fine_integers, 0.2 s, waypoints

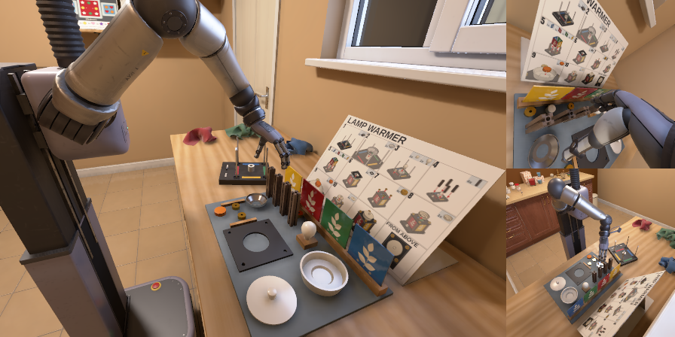R 506 -168 170, 1 0 -100, 59 -81 1, 81, tips 13 -10 103, 18 89 104, 3 90 105, -11 90 102. Base. Camera 232 -715 458, 33 82 -47, 93 -36 2
50596,-16844,16973,29816,9712,79,8060,1258,-1043,10327,1771,8905,10425,335,8966,10526,-1051,8996,10216,0,0,0

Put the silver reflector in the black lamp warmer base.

48221,-15759,10696,30485,7624,-36,8060,1251,-1032,10330,1776,8897,10428,329,8961,10529,-1056,8988,10219,-9,10,4
